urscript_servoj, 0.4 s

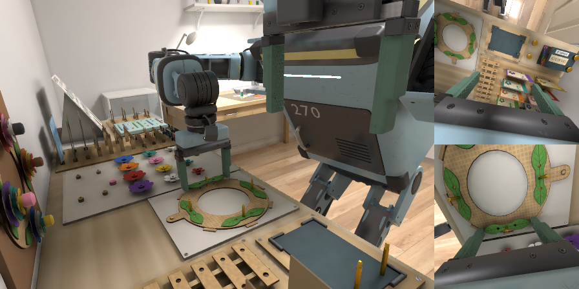R joints 127 25 -98 110 -87 83 -2, 445 -62 24, -1 0 -100, 100 -6 -1, 99. L joints 154 48 -99 99 -66 102 -128, 489 263 240, 0 0 -100, 0 100 0, 110. Torso joints 341. Base. Camera 713 424 298, -50 -80 -33, -83 55 -7
servoj([2.2097, 0.4288, -1.7118, 1.9183, -1.5261, 1.4468, -0.0295]) # right
rq_move(25) # right
servoj([2.6895, 0.8418, -1.7247, 1.7326, -1.1553, 1.7764, -2.2359]) # left
rq_move(0) # left
set_torso([0.341])
set_base([0.000, 0.000, 0.0000])

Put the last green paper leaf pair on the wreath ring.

servoj([2.1848, 0.4272, -1.7189, 1.9130, -1.5495, 1.4384, -0.0311]) # right
rq_move(28) # right
servoj([2.6794, 0.8429, -1.7251, 1.7350, -1.1597, 1.7724, -2.2356]) # left
set_torso([0.344])
